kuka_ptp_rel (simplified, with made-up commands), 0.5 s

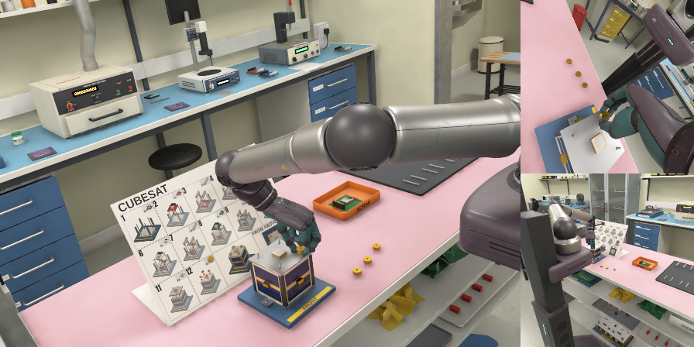R joints -63 81 -62 67 -133 -98 -36, 469 238 987, 1 0 -100, -76 -65 0, 11, tips 16 35 124, 24 61 125, 6 61 125, -10 40 60, -21 40 55. Torso joints 851. Base. Camera -223 833 1585, 73 -55 -41, -64 -75 -14

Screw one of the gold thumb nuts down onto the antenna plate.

PTP_REL {A1 8.66, A2 -6.51, A3 5.97, A4 11.73, A5 23.67, A6 4.50, A7 43.65}
GRIP(0.0)
SET_thumb({thumb_x -1.3, thumb_y 0.2, thumb_z -0.1})
SET_ring({ring_x -0.9, ring_y 1.6, ring_z -1.7})
SET_little({little_x -0.6, little_y 1.6, little_z -2.8})
